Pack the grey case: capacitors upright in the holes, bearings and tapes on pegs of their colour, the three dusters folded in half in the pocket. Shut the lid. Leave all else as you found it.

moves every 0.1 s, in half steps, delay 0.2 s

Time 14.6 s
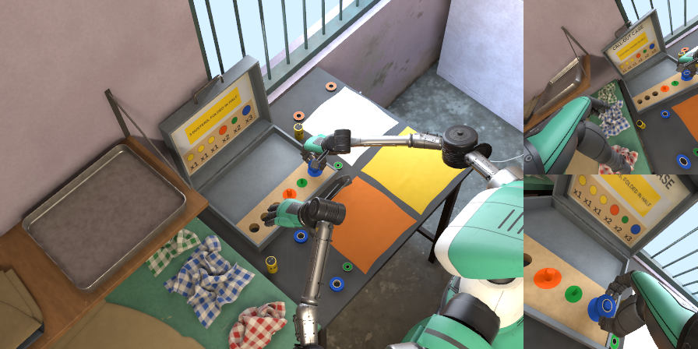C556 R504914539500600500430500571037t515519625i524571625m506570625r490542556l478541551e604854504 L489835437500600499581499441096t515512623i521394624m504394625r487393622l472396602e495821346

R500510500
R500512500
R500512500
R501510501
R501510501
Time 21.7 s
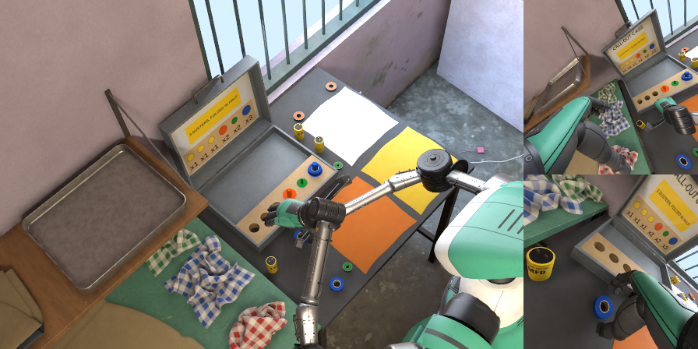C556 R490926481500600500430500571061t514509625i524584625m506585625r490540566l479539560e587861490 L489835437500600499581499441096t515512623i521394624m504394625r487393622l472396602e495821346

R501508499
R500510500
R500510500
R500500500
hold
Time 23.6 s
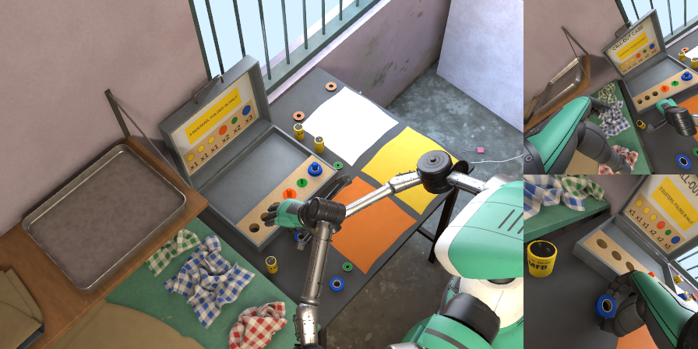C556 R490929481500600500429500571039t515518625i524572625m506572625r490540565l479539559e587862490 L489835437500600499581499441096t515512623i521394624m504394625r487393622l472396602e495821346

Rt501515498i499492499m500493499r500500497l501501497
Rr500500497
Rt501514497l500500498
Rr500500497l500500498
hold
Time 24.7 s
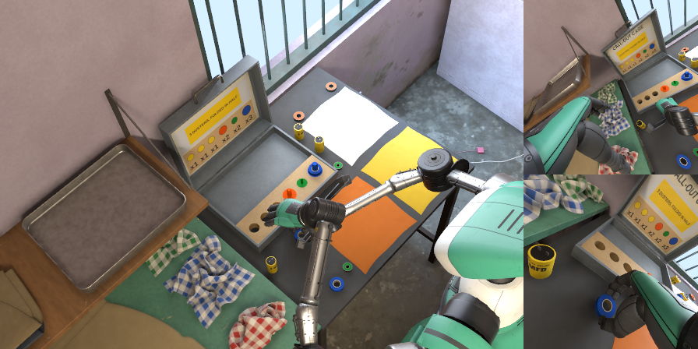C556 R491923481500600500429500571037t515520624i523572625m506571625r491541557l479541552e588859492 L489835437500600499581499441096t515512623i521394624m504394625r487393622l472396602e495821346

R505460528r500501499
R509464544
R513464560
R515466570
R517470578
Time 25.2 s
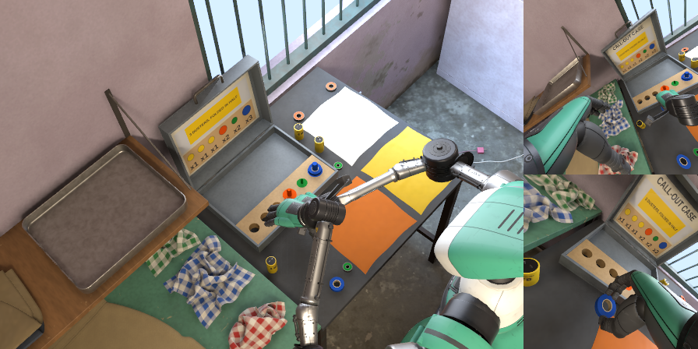C556 R493911491500600500429500571037t515520624i523572625m506571625r490543556l478542551e593854497 L489835437500600499581499441096t515512623i521394624m504394625r487393622l472396602e495821346

R517474584
R517480587
R517486584
R517492581
R520496584
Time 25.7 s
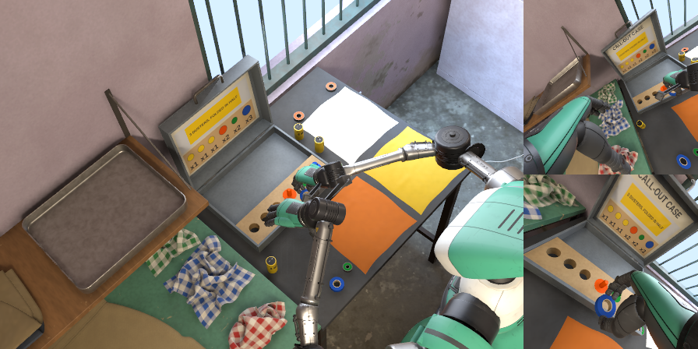C556 R497906511500600500429500571037t515520624i523572625m506571625r490543556l478542551e600850503 L489835437500600499581499441096t515512623i521394624m504394625r487393622l472396602e495821346

R520496587
R519498582
R517498572
R513498554
R509500535
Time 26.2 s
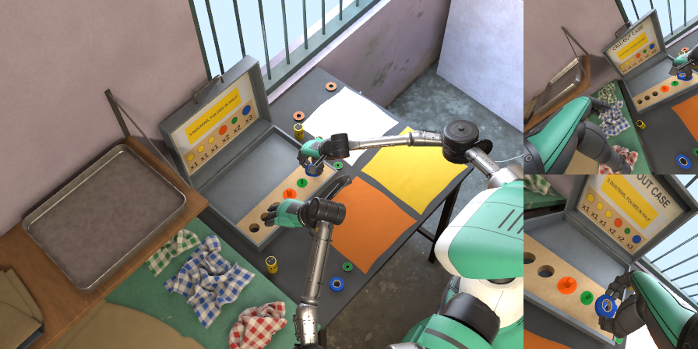C556 R502905532500600499429501570037t515520624i523572625m506571625r490543556l478542551e604849505 L489835437500600499581499441096t515512623i521394624m504394625r487393622l472396602e495821346

R505514517503500500500
R503526506
R499520499
hold
hold
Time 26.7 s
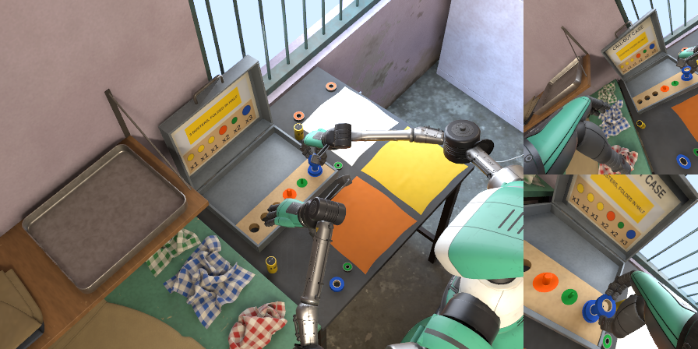C556 R504908539500600500429500571037t515520624i523572625m506571625r490543556l478542551e604850505 L489835437500600499581499441096t515512623i521394624m504394625r487393622l472396602e495821346

hold
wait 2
R501504499
R503508497
R503510497
R501510499
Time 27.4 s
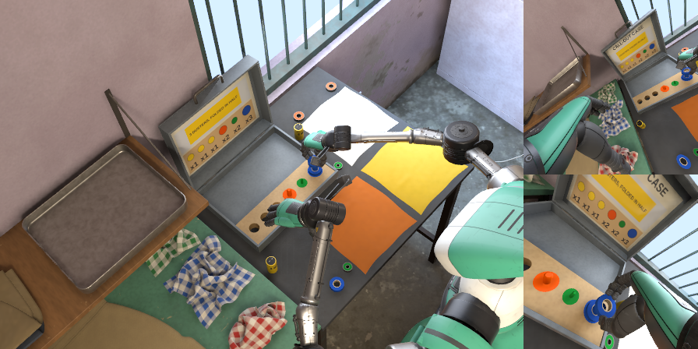C556 R504909539500600501429500571037t515520624i523572625m506571625r490543556l478542551e605850505 L489835437500600499581499441096t515512623i521394624m504394625r487393622l472396602e495821346

R500510500
R501512501
R501510501
R501510501t499514498m500493498
R500510500
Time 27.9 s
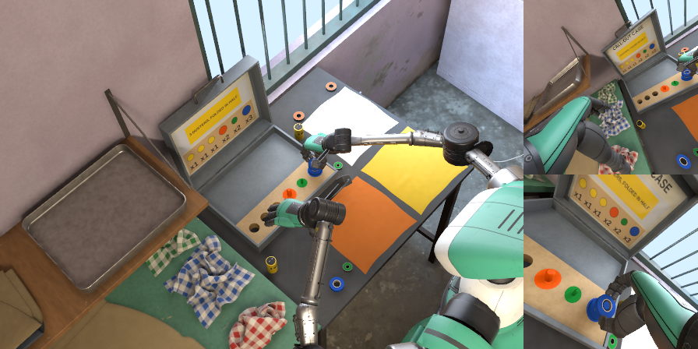C556 R504912539500600500429500571037t516520624i523572625m506571625r490543556l478542551e604852505 L489835437500600499581499441096t515512623i521394624m504394625r487393622l472396602e496821346

R500512500
R501510501
R501510501
R501512501
R501512501
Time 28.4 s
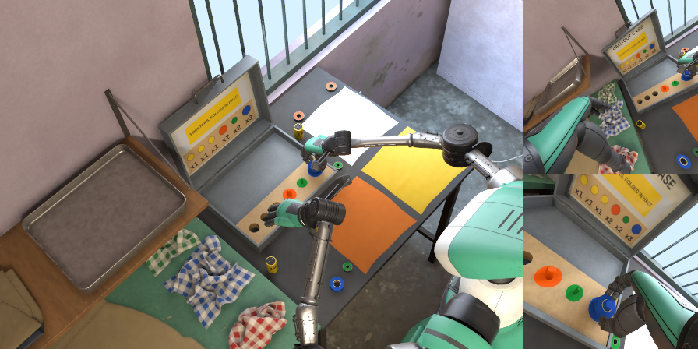C556 R504915539500600501429500571037t515519625i523571625m507570625r490543556l478542551e604853504 L489835437500600499581499441096t515512623i521394624m504394625r487393622l472396602e495821346

R501512501
R501510501
R500500500
hold
R501500501
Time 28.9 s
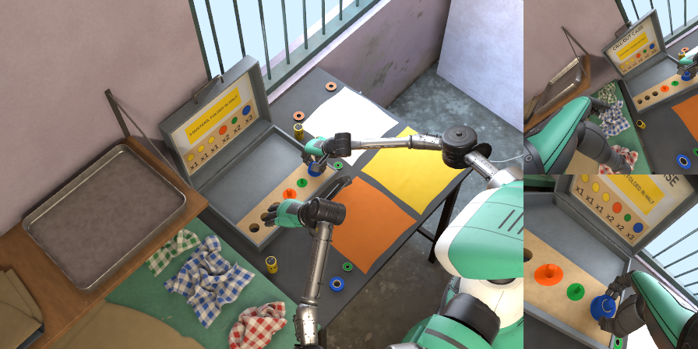C556 R504917539500600501429500571037t515519625i523571625m507570625r490543556l478542551e604853504 L489835437500600499581499441096t515512623i521394624m504394625r487393622l472396602e496821346

hold
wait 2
Rt501514497i500494499m499494498
R501500501499502501500t500507499i500497499m500497499
Rt500499500i499500500m501500500
Ri499501500m500501500
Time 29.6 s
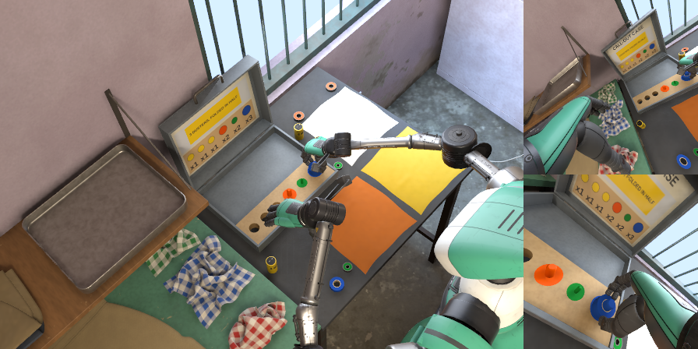C556 R504917539500600500430500571037t515519624i524571625m506570625r490543556l478542551e604853504 L489835437500600499581499441096t515512623i521394624m504394625r487393622l472396602e495821346

Rt500498500i500502500m500502500
Rt500498500i500502500m500503500
Rt500497500i500503500m500504500
Rt500493500i500509500m500510500r500498503l500499501
Rt500493500i500510500m500511500r500498506l500498505
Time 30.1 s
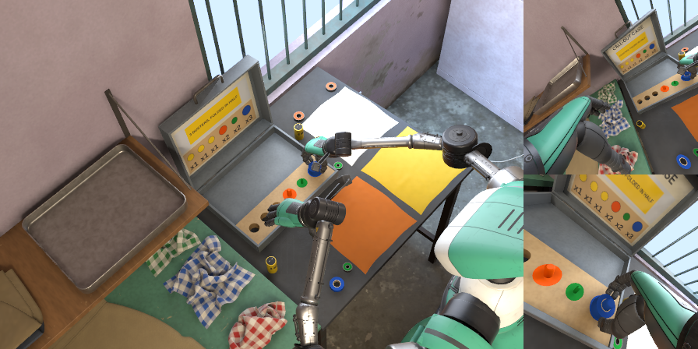C556 R504917539500600500430500571044t515516625i523574625m507574625r490543556l478542551e604853504 L489835437500600499581499441096t515512623i521394624m504394625r487393622l472396602e495821346

Rr500498506l500499504
Rt500498500r500500503l500500505
Rr500500502l501499504
R500498497r500500502l501499504
hold
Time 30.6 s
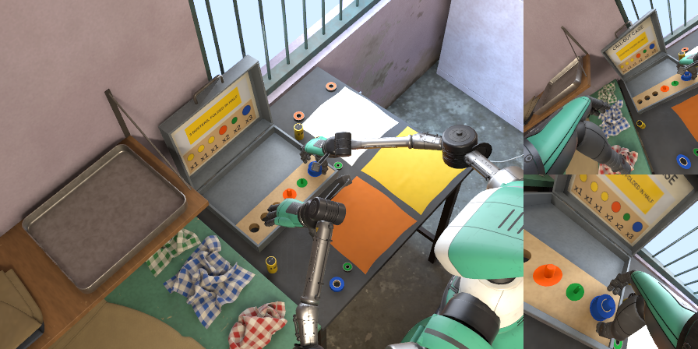C556 R504917539500600500430500571060t515509625i523584625m507584625r490540562l478540557e604853504 L489835437500600499581499441096t515512623i521394624m504394625r487393622l472396602e495821346

R500498500r500500502
Rr500500502
hold
R500486500t500498500i500502500m500502500
R500462500
R500452500
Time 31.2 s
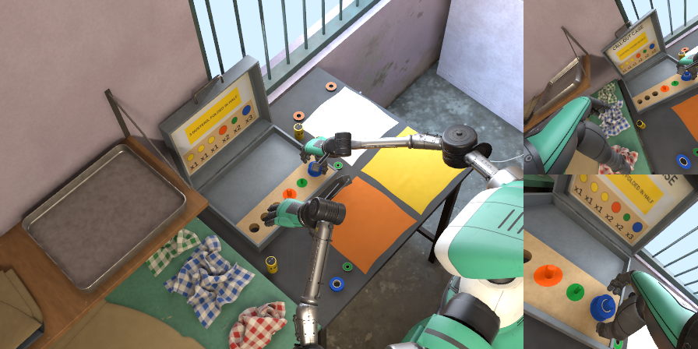C556 R504916539500600500430500571061t515509625i523584625m507585625r490540566l479539559e604853504 L489835437500600499581499441096t515512623i521394624m504394625r487393622l472396602e495821346

R501458499
R503472494499498499500
R502484484
R503492472500496500500
R506496455500496500500
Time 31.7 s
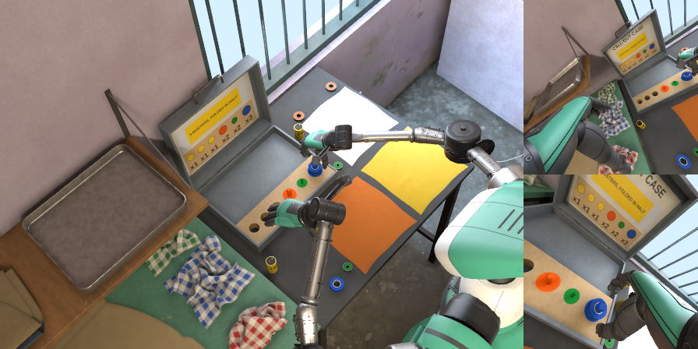C556 R504907537500600500429500571064t515507625i523586625m507586625r490540566l479539559e606849506 L489835437500600499581499441096t515512623i521394624m504394625r487393622l472396602e495821346

R509496438500496500500
R510496424500496500500
R511498414499494499500
R511498403499494499500
R511498397499496499500
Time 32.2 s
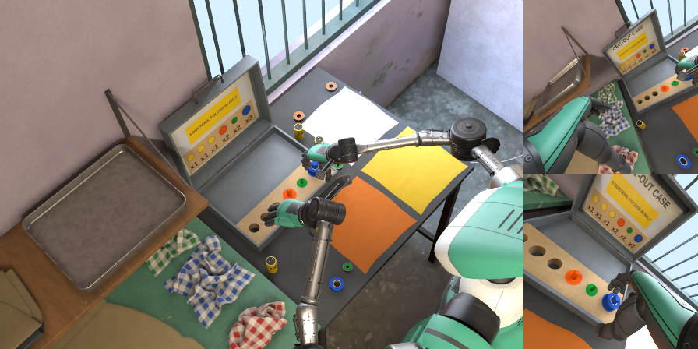C556 R506906520499600500426500568064t515507625i523586625m507586625r490540566l479539559e610850507 L489835437500600499581499441096t515512623i521394624m504394625r487393622l472396602e495821346

R513500396499496499500
R513500398499494499500
R513498404499494499500
R511500408500494500500
R510504415500494500500
